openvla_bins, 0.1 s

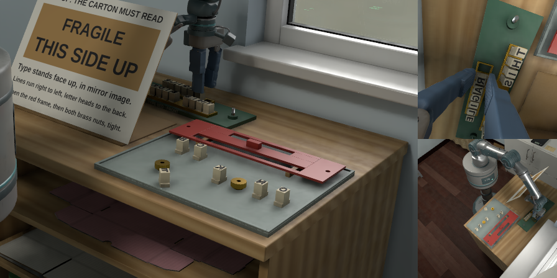R -23 -127 1702, -5 93 37, -65 25 -72, 25. Base. Camera 576, 6 -93 -37

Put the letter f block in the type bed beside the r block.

132 127 121 127 148 136 71 128 128 128
